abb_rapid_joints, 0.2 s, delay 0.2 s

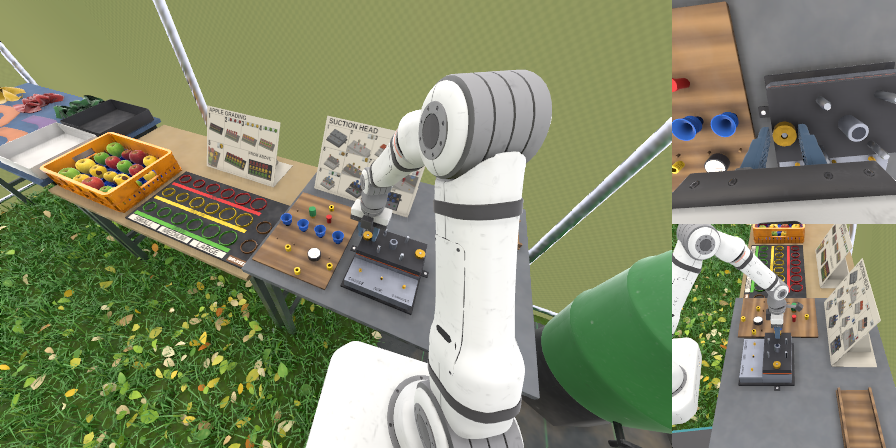R joints -26 30 113 0 36 -146, 493 216 107, 0 0 -100, -14 -99 0, 36. Torso joints 530. Base. Camera -2 172 737, 62 19 -76, 29 -96 0
MoveAbsJ [-26.4,30.4,113.4,0.4,36.4,-146.1], vmax, fine, tool0;
g_MoveTo 36.0;
Set_torso [530.0];
Set_base [0.0,0.0,0.0];

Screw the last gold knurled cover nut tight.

MoveAbsJ [-26.5,30.4,113.4,0.4,36.3,-145.9], vmax, fine, tool0;
g_MoveTo 0.0;
